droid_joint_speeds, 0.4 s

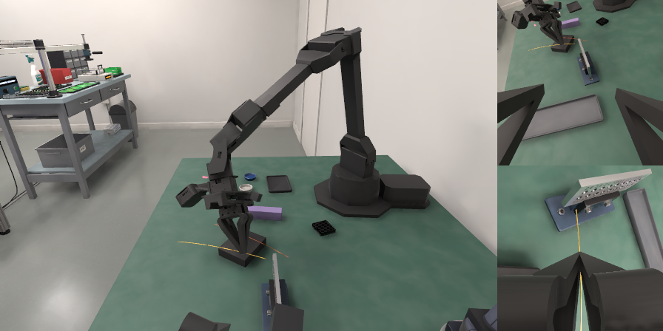R joints 31 15 110 46 58 17, 339 -154 71, -23 58 -78, 28 81 51, 0. L joints 39 -10 121 59 47 78, 284 127 207, 1 -80 -60, -95 18 -25, 66. Camera 278 272 441, 9 -90 -42, -100 -9 -2

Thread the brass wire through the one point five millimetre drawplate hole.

[0.03, 0.40, -0.68, -0.12, 0.67, -0.12, 1.00, 0.00, 0.00, 0.00, 0.00, 0.00, 0.00, 0.00]
